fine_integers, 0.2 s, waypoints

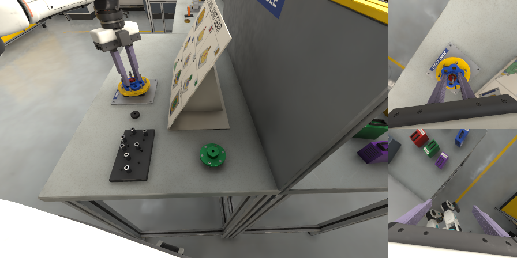R 310 -340 230, 0 0 -100, -64 -77 0, 128. L 585 372 57, -5 -6 -100, 91 -42 -2, 34. Base. Head 15 49. Camera 145 20 387, 63 17 -76, 27 -96 0
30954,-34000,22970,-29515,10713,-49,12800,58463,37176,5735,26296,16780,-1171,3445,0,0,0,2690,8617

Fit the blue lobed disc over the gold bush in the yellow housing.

30975,-33977,22933,-29516,10714,-45,12800,58462,37182,5635,26298,16778,-1171,4945,-8,11,3,2690,8615
